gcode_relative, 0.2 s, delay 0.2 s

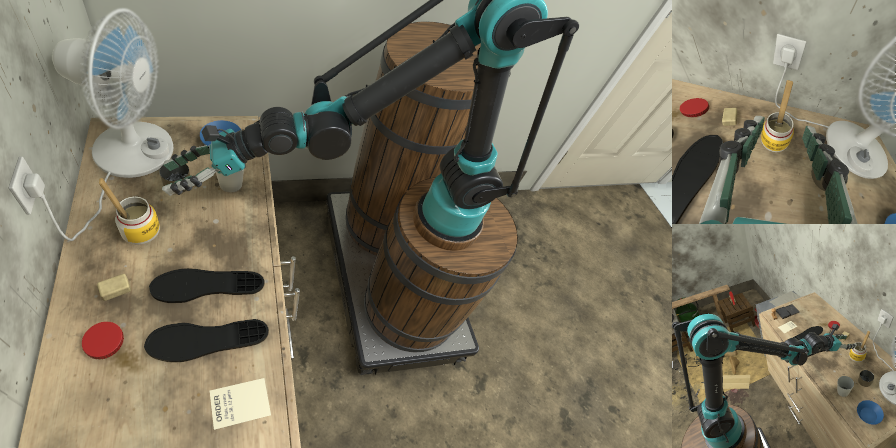R 219 -765 192, 1 -88 -47, -100 -1 1, 60. Camera 921 -620 947, -57 20 -79, 17 98 13

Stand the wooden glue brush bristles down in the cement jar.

M2
